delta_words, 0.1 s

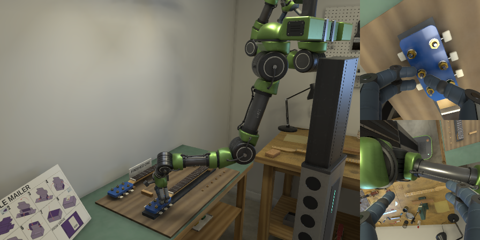R 603 -75 1617, 10 98 -15, -72 17 68, 90, tips 0 -54 146, 12 53 147, -12 53 147. L -85 749 1209, 4 100 -6, -43 7 90, 11, tips 0 15 129, 12 -14 131, -12 -13 130. Base. Camera 1672, 0 27 96, 100 -1 0

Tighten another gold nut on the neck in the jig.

R right 0 tipaway 0 open 1t500500500i500500500m500500500 L right 3 down 10 away 7 ccw 19t500500500i500500500m500500500 B500500500
